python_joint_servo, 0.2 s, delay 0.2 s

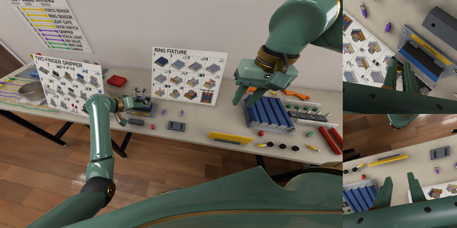R joints 109 74 -81 137 -117 128 -135, 307 -293 295, 0 0 -100, 43 90 0, 31. L joints 28 -9 -4 93 61 -100 29, 559 42 97, 42 -63 -65, 35 78 -52, 12. Torso joints 374. Base. Camera 126 -19 553, 59 -15 -80, -25 -97 0
right.servo_j([1.898, 1.293, -1.416, 2.385, -2.042, 2.229, -2.360])
right.gripper.move(0.031)
left.servo_j([0.496, -0.153, -0.062, 1.619, 1.061, -1.746, 0.498])
left.gripper.move(0.012)
torso.move(0.374)
base.move(0.000, 0.000, 0.000)

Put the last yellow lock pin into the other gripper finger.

left.servo_j([0.517, -0.157, -0.065, 1.585, 1.049, -1.725, 0.487])
left.gripper.move(0.000)
